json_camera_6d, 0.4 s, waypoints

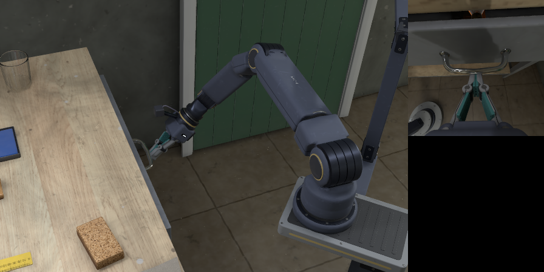R -143 50 1669, -68 68 26, -37 -63 68, 0. Camera 1931, 3 -74 -67
{"arm": {"position": [-0.143, 0.050, 1.669], "rotation": [-0.631, -0.371, -0.681, -0.366, -0.632, 0.683], "gripper": 0.000}}

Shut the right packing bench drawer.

{"arm": {"position": [-0.187, 0.059, 1.655], "rotation": [-0.564, -0.433, -0.702, -0.364, -0.633, 0.683], "gripper": 0.000}}
